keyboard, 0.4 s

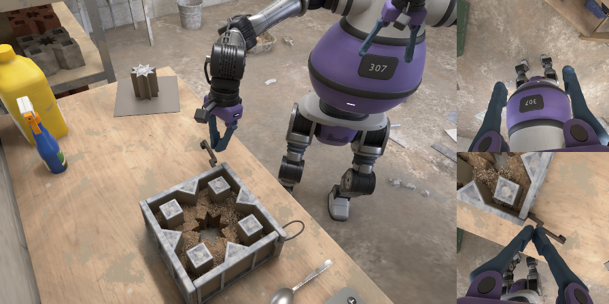R -3 546 533, -7 98 -20, -67 10 73, 0. L 420 398 734, 0 100 0, -98 0 20, 100. Camera 1570, 3 73 68, 100 -4 0

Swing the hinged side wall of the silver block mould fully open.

R> d9 f3 s76 k14 j4
